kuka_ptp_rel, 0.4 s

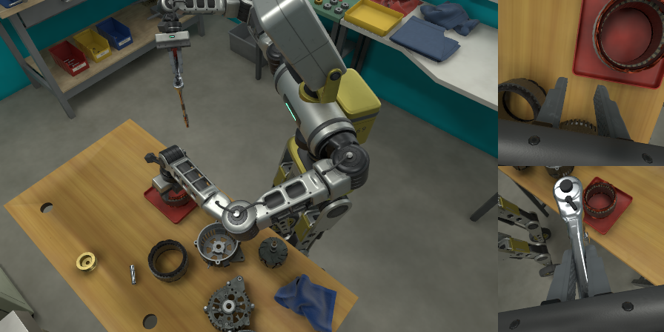R joints 77 91 -64 95 -50 91 -70, 367 -387 378, 11 64 -76, 98 -18 -1, 13. L joints 76 7 -87 76 -112 79 5, 500 -36 172, 18 -8 -98, -89 -44 -13, 32. Torso joints 473. Base. Camera 447 614 1176, -19 -55 -82, -95 32 0

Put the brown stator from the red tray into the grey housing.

R: GRIP(0.0)
L: PTP_REL {A1 2.63, A2 -8.30, A3 -0.43, A4 -0.65, A5 -0.43, A6 -1.31, A7 -7.96}
